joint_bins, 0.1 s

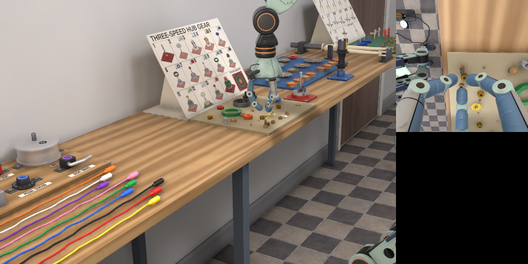R joints -35 25 110 -9 37 61, 359 266 77, 0 0 -100, 94 -34 0, 16, tips 0 -16 147, 13 8 146, -14 8 147. Torso joints 244. Base. Camera -612 1503 551, 67 -66 -33, -71 -70 -4

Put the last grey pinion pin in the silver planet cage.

128 131 129 127 124 129 28 128 128 128 128 128 128 128 128 128 128 128 128 128
